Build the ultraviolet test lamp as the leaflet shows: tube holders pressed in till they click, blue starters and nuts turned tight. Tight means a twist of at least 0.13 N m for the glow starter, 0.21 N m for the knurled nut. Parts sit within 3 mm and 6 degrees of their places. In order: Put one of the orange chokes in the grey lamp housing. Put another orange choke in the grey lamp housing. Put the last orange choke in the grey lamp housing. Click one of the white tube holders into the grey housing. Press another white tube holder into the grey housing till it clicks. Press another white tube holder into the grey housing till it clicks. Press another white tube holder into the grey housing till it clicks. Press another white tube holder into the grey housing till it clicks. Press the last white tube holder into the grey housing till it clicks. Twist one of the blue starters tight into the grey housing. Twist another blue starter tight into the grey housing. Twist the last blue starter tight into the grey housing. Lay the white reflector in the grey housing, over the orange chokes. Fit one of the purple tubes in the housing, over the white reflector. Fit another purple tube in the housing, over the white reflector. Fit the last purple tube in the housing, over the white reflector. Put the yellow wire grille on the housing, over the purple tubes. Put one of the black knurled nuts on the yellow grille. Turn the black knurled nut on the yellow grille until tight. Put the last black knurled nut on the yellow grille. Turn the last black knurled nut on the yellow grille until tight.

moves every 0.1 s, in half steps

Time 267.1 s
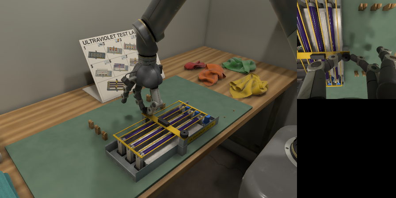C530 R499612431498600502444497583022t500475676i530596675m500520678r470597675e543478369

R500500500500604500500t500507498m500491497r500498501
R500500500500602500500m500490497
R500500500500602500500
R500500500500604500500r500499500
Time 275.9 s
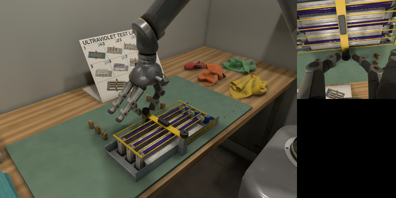C530 R499612431498600498418497443034t500470676i530625657m500527678r470623659e554477381

R502500501500400500500t500504500m500496500r500502498
R502502501500418500500m500495500
R500502500500440500500t500504500m500495500
R498500499500470500500t500501500m500499500
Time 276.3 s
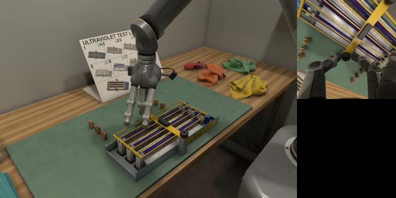C530 R500612431500600498474498404028t500473676i530625657m500524678r470622659e558478385

R498500499500492500500t500505498i500498501m500491497r500501499
Rt500512496i500495504m500481493r500498502
Rt500518493i500493506m500473488r500494505
R500498500499506502500i500492506m500476489r500492506
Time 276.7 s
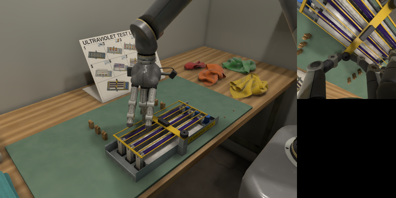C530 R499612431500600498482498402021t500475675i530620660m500520677r470619662e558479385

R500498500499526502500t500518494i500492506m500476490r500492506
R500498500500552500500t500517495i500492506m500477491r500494504
R500498500500578500500t500516495i500492505m500478491r500498501
R500498500500598500500t500514495i500492505m500479491
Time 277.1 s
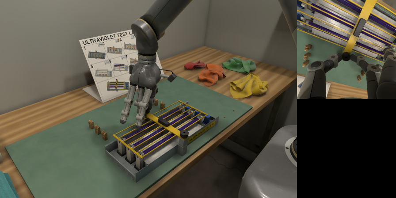C530 R499612431499600498455497411021t500476675i530612667m500520677r470607671e556478383

R501498498498608499500t500513496i500492505m500481493r500503498
R500498500498610499500t500511496i500492505m500483494
R500498500500608500500i500492504m500485494r500504497
R501500498500608500500t500509497i500494503m500486495
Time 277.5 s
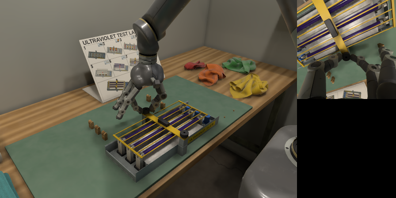C530 R499612431497600499401497484021t500476675i530601674m500520677r470605672e552477378

R501500498500608500500i500495502
R498500499501608498500i500496502m500487495e467500467
R500500500501608498500
R500500500500608500500t500508497
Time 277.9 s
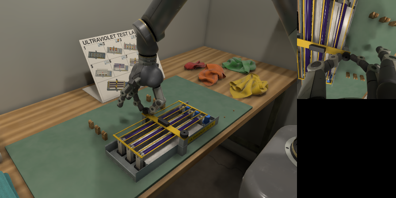C530 R499612431498600502422497563021t500476675i530595676m500520678r470602674e545477371

R500500500500608500500
R500500500500608500500
R501500498500608500500
R501500498500610500500t500510497m500486495
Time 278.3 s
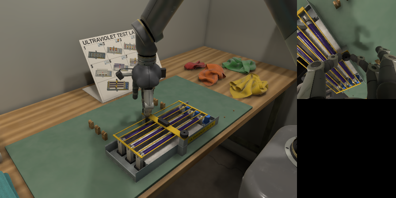C530 R500612431499600502485498599022t500475675i530595676m500520677r470602674e539479366

R500500500500614500500
R500500500500614500500t500511496m500484494e459520466
R500500500500614500500
R500500500501612498500t500510497m500485495
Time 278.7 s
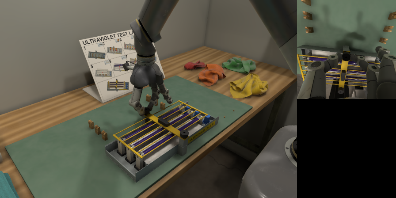C530 R500612431501600502575498566021t500476675i530595677m500520677r470602674e530483359

R500500500498602499500t500506498m500491497r500503498
R500500500500580500500t500501500m500499500r500501500
R500498500500552500500t500498500m500501500
R501498498500522500500t500497500m500502500r500501499
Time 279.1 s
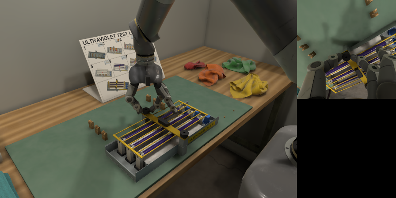C530 R500612431502600500599498510024t500475675i530595677m500522678r470602674e524487354

R502500501500492500500t500496500m500503500
R500500500500464500500
R500498500500436500500i500511494m500504500r500508496
R500498500500408500500i500519490r500516489
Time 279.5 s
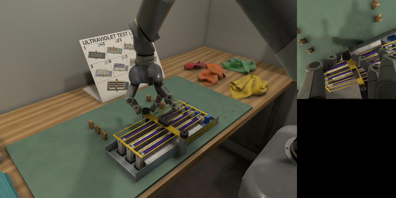C530 R500612431502600501594498535030t500471676i530597676m500525678r470603673e527485356

R502500501500392500500t500499500i500523486r500518487
R500500500500388500500i500515489
R500498500500386500500m500501500r500509493
R500498500499386502500i500505496
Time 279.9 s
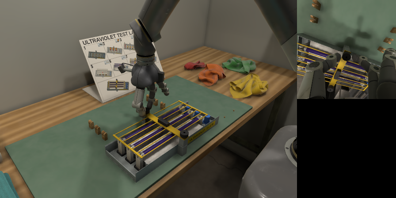C530 R500612431501600502534497594033t500471676i530616665m500527678r470621660e535480362

R500500500499388502500r500503497
R500500500500390500500r500502498
R500500500500392500500i500505496
R500500500500394500500i500504496
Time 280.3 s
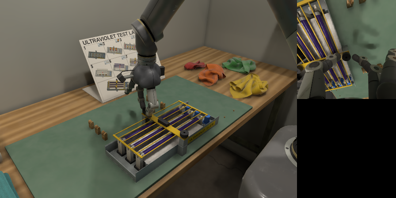C530 R499612431499600502451498587034t500471676i530621660m500528678r470624657e543478369

R500498500500394500500
R500498500499394502500i500504497
R500500500499392502500i500503497
R500500500500392500500i500503497
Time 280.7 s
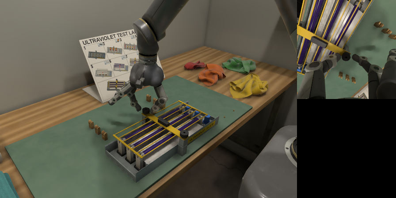C530 R499612431497600500402497522034t500471676i530623658m500528678r470625657e550477375

R500500500500394500500
R500500500500394500500e515502522
R502500501500392500500
R501500498500392500500
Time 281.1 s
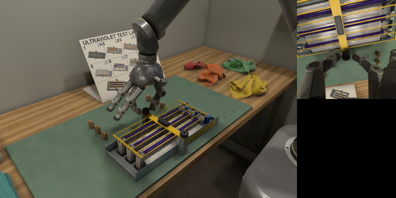C530 R499612431498600498419497442034t500471676i530624657m500528678r470625657e554477380

R500502500500394500500t500502500m500498500
R500500500500410500500t500504500m500495500
R500500500500432500500t500504500
R500500500500462500500t500504500m500495500
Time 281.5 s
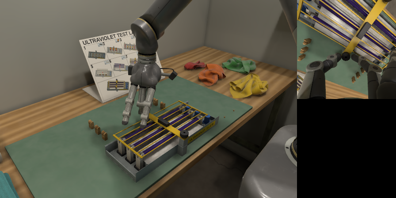C530 R500612431499600497475497403028t500473676i530625657m500524678r470625657e558478385

R500500500500488500500t500504499i500499501m500494498r500499501
Rt500511496i500493506m500483493r500493505
Rt500512496m500482493r500493506
Rt500512495i500492506m500483493r500492506
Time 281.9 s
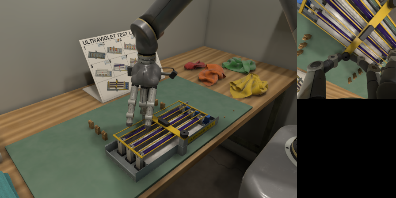C530 R500612431499600497481497402021t500475675i530620661m500520677r470619661e558478385

R500500500500520500500t500513495i500492506m500482493r500492506
R500500500500544500500t500515495i500492506m500480492r500492506
R498498499500570500500t500516495i500492505m500477491r500492505
R498498499500592500500i500492505r500492505
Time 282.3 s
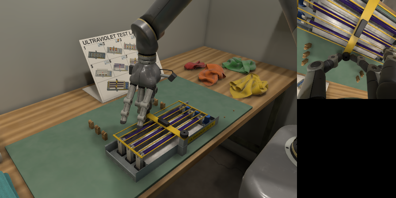C530 R499612431499600498450497413021t500476675i530610668m500520677r470610668e556478383

R500498500500602500500i500492505r500492505
R500500500500604500500t500515495i500492505m500479492r500492505
R500500500500604500500t500514495i500492504m500480492r500492504
R500500500500604500500t500512496m500482493r500494503
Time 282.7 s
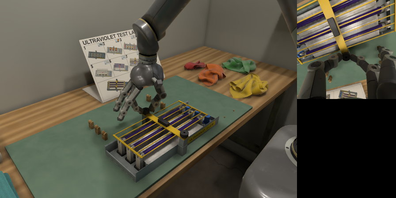C530 R499612431497600499403497475021t500476675i530600674m500520677r470600674e552477378

R500500500500604500500i500496502m500483494r500495502
R500500500500606500500t500511496i500496501m500484494r500496502e471502468
R500500500500604500500i500497501
R500500500500604500500m500485494
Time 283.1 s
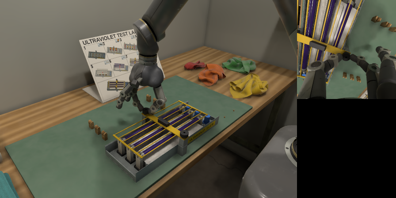C530 R499612431497600501416497554021t500476675i530595676m500520677r470595676e546477372

R500500500498604499500t500510497
R500500500498604499500m500485495
R500500500501604498500
R501500498501604498500
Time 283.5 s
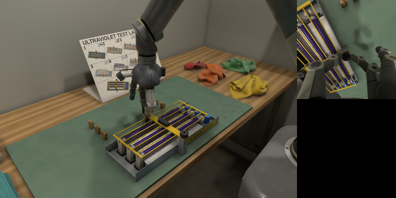C530 R500612431499600502472498596021t500476675i530595676m500520677r470594677e540479366

R501500498500604500500m500486495
R500500500500604500500
R500500500500604500500t500509497m500487495
R501502498500604500500t500508497
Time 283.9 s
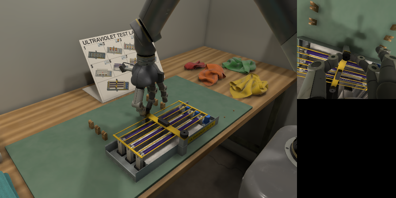C530 R500612431501600502550498587021t500476675i530595676m500520677r470594677e533481361

R501502498500604500500m500488496e458522468
R501500498501604498500t500507498m500489497
R501500498501588498500t500503499m500496499
R500500500500564500500t500499500m500501500
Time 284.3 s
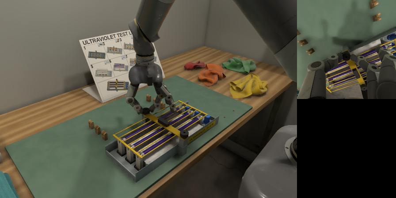C530 R500612431503600500598497518022t500476675i530595676m500521678r470594677e525486354

R500500500500536500500t500498500m500502500
R501500498500510500500t500497500m500503500
R500500500500482500500t500497500m500503500
R502498501500456500500
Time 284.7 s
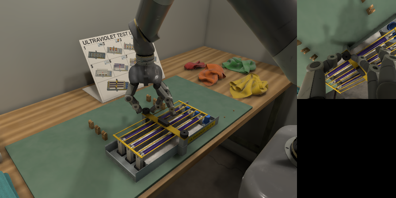C530 R500612431503600500600497507028t500473676i530595676m500524678r470594677e524487354

R501498503500428500500i500510495m500502500r500510495
R500500500500406500500t500499500i500517491m500502500r500517491
R500500500500398500500t500499500i500517490m500502500r500517490
R500498500499396502500i500516490r500516489
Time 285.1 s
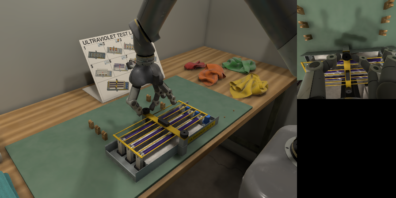C530 R500612431502600502574497567032t500471676i530609668m500527678r470609669e530483358

R499498502499394502500i500513491r500514489
R499500502500394500500i500510492r500511491
R500500500500396500500
R501500498500396500500i500503497
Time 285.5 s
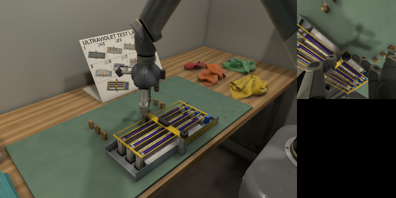C530 R499612431500600503511497599033t500471676i530622660m500527678r470622659e538479365

R501498498500396500500i500505496r500502499
R500500500500396500500
R500500500500396500500i500503497
R500500500497396501500
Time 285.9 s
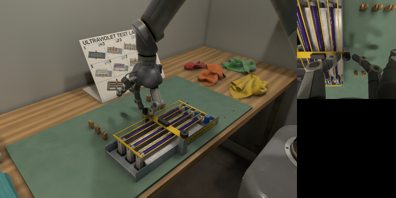C530 R499612431498600502427497569033t500471676i530625657m500527678r470625657e545477371

R500498500497396501500
R499500502500396500500
R500500500500396500500
R501500498500396500500
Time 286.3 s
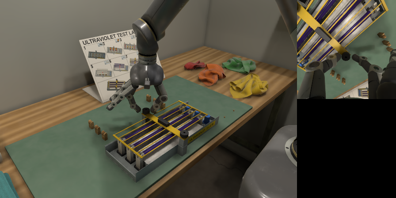C530 R499612431498600500400497494033t500471676i530625657m500527678r470625657e551477377

R503500499500396500500
R500500500500396500500e516504521
R500500500499396502500
R500500500500396500500t500502500m500498500
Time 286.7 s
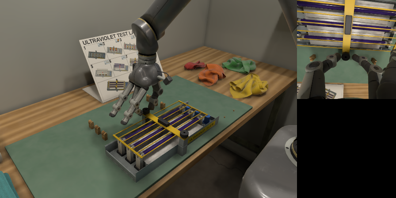C530 R499612430498600498429497430033t500471676i530625657m500527678r470625657e555478382

R502500501500414500500t500505500m500495500
R500500500500436500500
R500502500500464500500t500504500m500496500
R498500499500488500500t500504499i500498502m500494498r500499501
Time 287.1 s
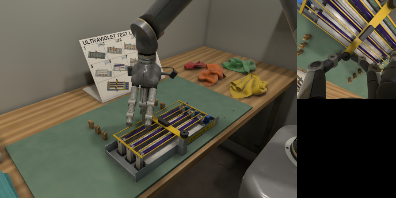C530 R500612431500600498482497402026t500474676i530625657m500523678r470625657e558478385

Rt500511496i500493506m500484494r500496504
Rt500516494i500493506m500476490r500492507
Rt500515494i500492506m500479491r500491507
R498500499500520500500t500516494i500492506m500478491r500492507
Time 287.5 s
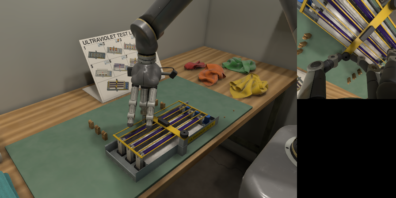C530 R500612431500600498483497401022t500475675i530618663m500520677r470618663e558478385

R498500499500548500500i500492506m500479492r500492506
R498500499500574500500i500492505r500492505
R498500499500596500500i500492505r500492505
R498498499500606500500i500492505r500494504
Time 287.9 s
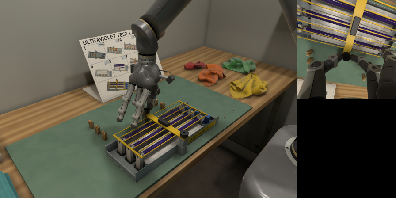C530 R499612431498600498435497424022t500475675i530608670m500520677r470607670e555478382

R498500499500608500500i500492505r500493504
R498500499500608500500i500492504
R500500500500608500500e473498469
R500500500500608500500t500515495i500496502m500480492r500497501
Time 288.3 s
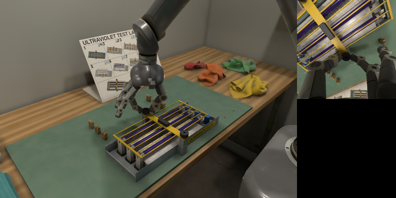C530 R499612431497600500400497499022t500475675i530598675m500520677r470601674e550477376

R500500500500606500500i500496501r500497501
R500500500500606500500
R500500500500608500500r500496502
R500500500500608500500
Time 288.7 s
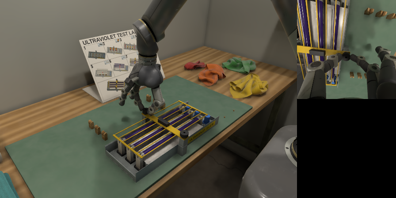C530 R499612431498600502432497573022t500475675i530594676m500520677r470597675e545477371

R500500500500608500500
R500500500501608498500
R501500498499610497500
R501500498500612500500
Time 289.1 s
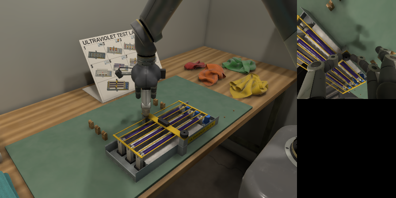C530 R499612431500600502510498599022t500476675i530594676m500521677r470595677e537479365

R501500498500614500500t500514496m500480493
R501500498500614500500e458520468
R501500498500612500500t500513496m500481493
R501500498500606500500t500508497m500487495
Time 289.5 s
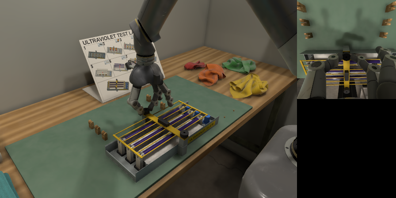C530 R500612431502600501583498555022t500476676i530594676m500521678r470595677e529483358

R501500498500584500500t500502499m500496499
R500500500501558498500t500498500m500501500
R499500502501528498500t500497500m500503500
R499500502500500500500t500496500m500504500
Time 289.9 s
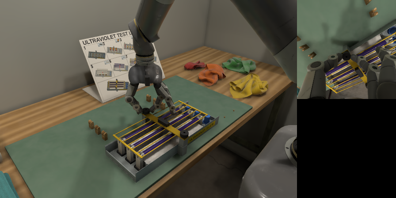C530 R499612431503600500599497511025t500475676i530594676m500523678r470595677e524487354

R502498501500476500500m500503500
R502498501500454500500i500506498r500505497
R500500500500432500500t500498500i500518491m500502500r500517491
R500500500500416500500i500520489r500517491
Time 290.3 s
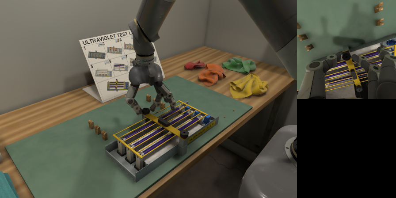C530 R500612431502600501590497544031t500472676i530601673m500526678r470601673e528484357

R500500500503412497500i500518488r500516490
R500502500506416494500i500514490m500501500r500510492
R499504497508434494500i500509492r500508494
R499504497508456496500t500505500i500506495m500496500r500509492
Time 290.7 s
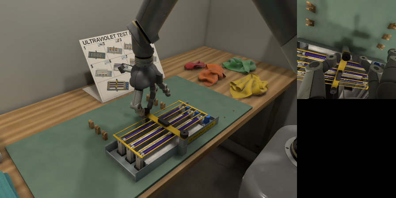C530 R499613431504600506552493585033t500471676i530620661m500527678r470617664e532481359

R501502498503478497500
R500500500m500496500
Rt500504500m500496500
Rt500499500m500496500
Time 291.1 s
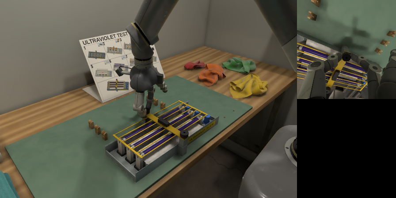C530 R499613431504600509539490592025t500475676i530625657m500523678r470624657e533481358

Rt500507498i500498501m500489497r500499501
Rt500518493i500494505m500473488r500495504
Rt500529487i500493506m500460478r500493506
Rt500529486i500492506m500459477r500492506
Rt500529487i500492506m500459477r500492506
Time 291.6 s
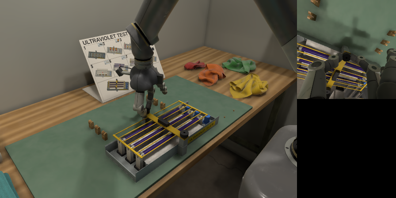C530 R499613431504600509539490591020t500477675i530619662m500520677r470619661e533481358

Ri500492506r500492506
Ri500492505r500492505
Ri500492505m500458477r500492505
Ri500492505r500492505
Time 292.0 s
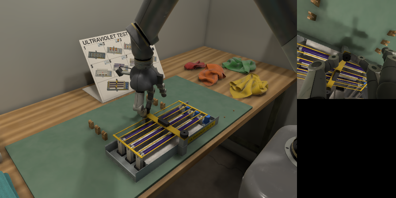C530 R499613431504600509539490591020t500478675i530607670m500521677r470608669e533481358

Ri500492505r500492505
Ri500492504r500492504
R502496501r500492504
hold
